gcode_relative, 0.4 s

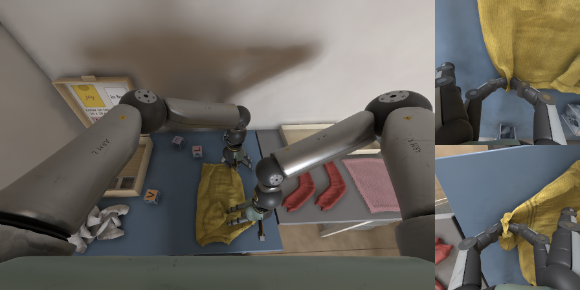R 296 -138 837, -1 0 -100, -1 100 0, 1, tips 0 -13 142, 23 93 137, 0 6 141, -23 90 139. L 527 -69 837, 0 -1 -100, -1 100 -1, 1, tips 0 13 142, 23 -92 138, 0 -6 141, -23 -92 138. Base. Head 0 52. Camera 130 -1 1507, 61 0 -79, 0 -100 0

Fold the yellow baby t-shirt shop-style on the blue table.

T1 G91 G1 X-0.4 Y5.3 Z-0.5 A0.0 B0.0 C0.0 S0.0
T1 M100 (thumb) 0.0 2.5 -0.4
T1 M100 (index) 0.0 -3.7 2.4
T1 M100 (middle) 0.0 -2.9 -0.3
T1 M100 (ring) 0.0 -5.4 3.0
T2 G91 G1 X-0.1 Y4.5 Z-1.7 A0.0 B0.0 C0.0 S0.0
T2 M100 (thumb) 0.0 -2.4 0.2
T2 M100 (index) 0.0 8.2 4.7
T2 M100 (middle) 0.0 2.2 0.0
T2 M100 (ring) 0.0 7.3 4.2
